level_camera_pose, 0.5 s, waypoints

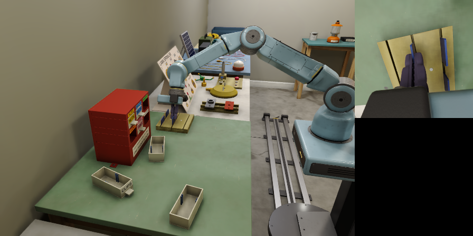R -18 496 1006, -11 91 -40, -97 -1 25, 1. Base. Camera 552, 0 45 89, 100 1 0
R496624502489591460403499525001 B500500500

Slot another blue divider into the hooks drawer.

R490617481470591471429500571000
